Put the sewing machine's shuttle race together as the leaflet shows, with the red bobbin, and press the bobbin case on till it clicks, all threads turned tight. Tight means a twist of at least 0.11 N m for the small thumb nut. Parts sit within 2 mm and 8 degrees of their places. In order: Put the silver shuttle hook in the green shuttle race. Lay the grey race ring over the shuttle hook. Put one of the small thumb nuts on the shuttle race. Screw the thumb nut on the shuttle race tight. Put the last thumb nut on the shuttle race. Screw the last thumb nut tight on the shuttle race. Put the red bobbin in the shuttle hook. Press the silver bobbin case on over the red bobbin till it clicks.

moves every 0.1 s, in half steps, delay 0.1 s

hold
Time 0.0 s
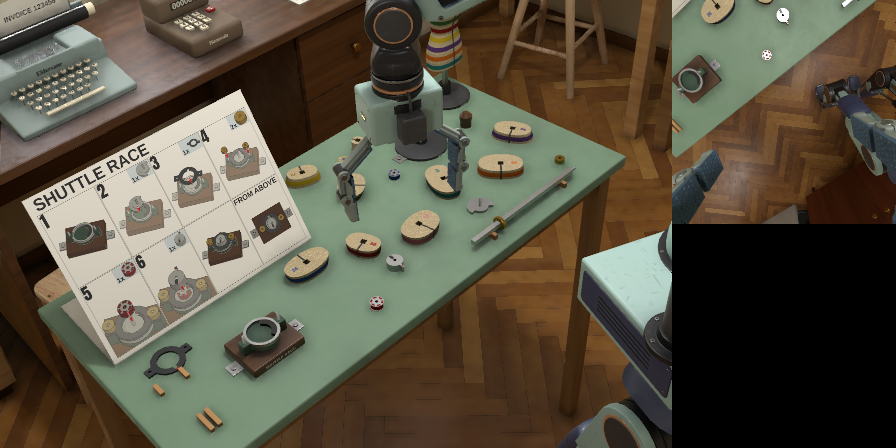C541 R507688471500600500594500533138e589587466

hold
hold
Re501500512
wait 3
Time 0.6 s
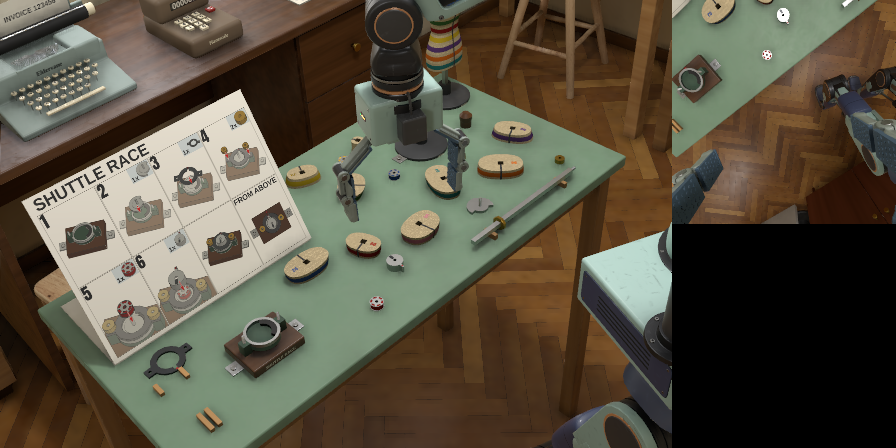C541 R507688471500600500594500533138e589587467

hold
B501503500
B501509500
B502516500
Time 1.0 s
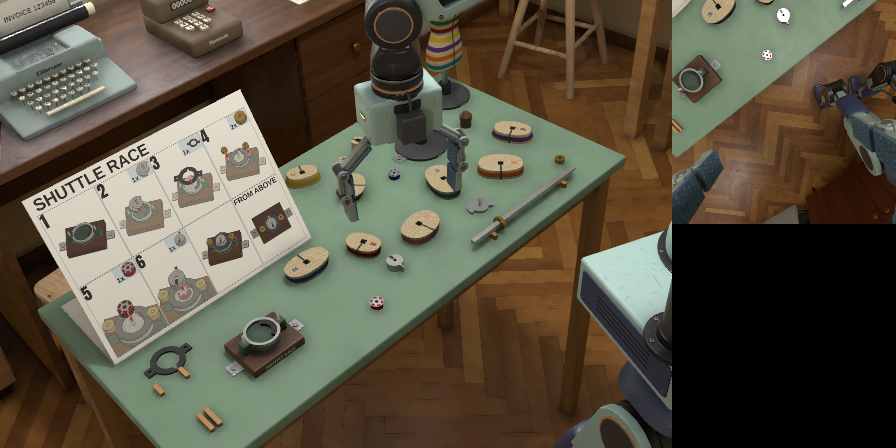C541 R507688471500600500594500533138e589587467

B503522500
B505527500
B505530499
B506533499
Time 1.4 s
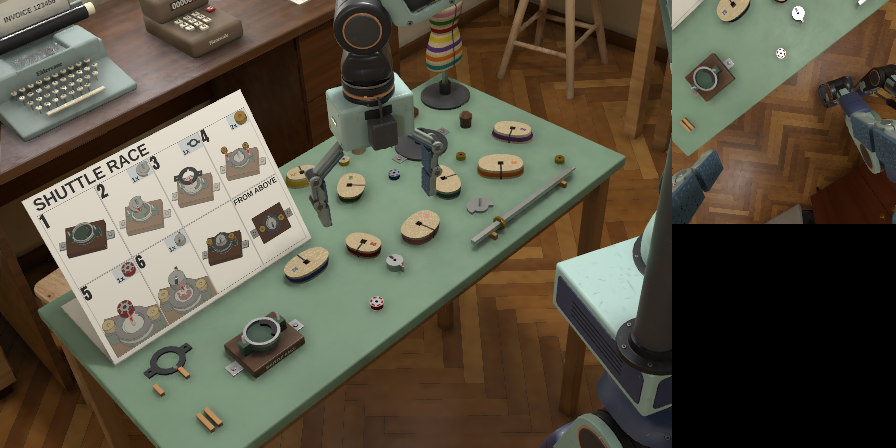C541 R497688469500600500594500533138e580587466

B506535500
B506535500
B505534500
B505532500
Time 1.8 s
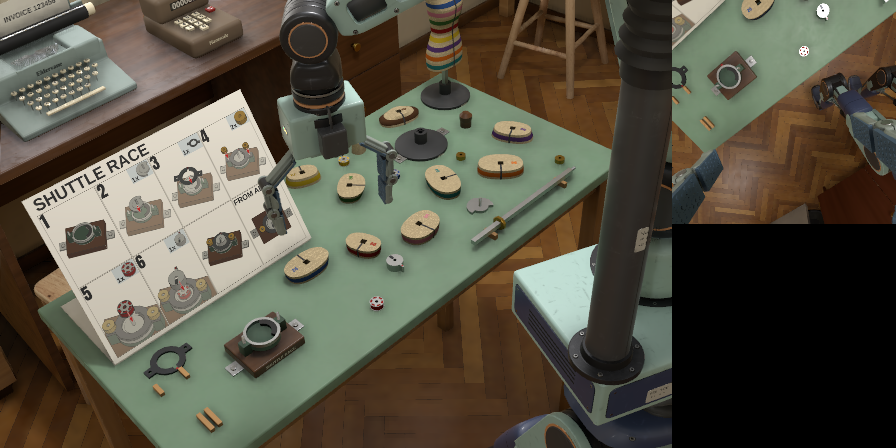C541 R482688467500600500594500533138e566587463

B505528500
B504524499
B503519499
B502513500
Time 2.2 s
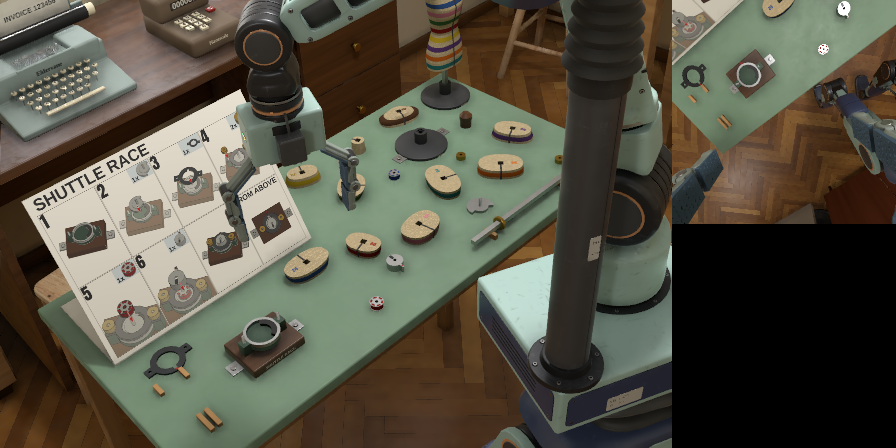C541 R470688465500600500594500533138e553587461

B501506500
hold
hold
hold
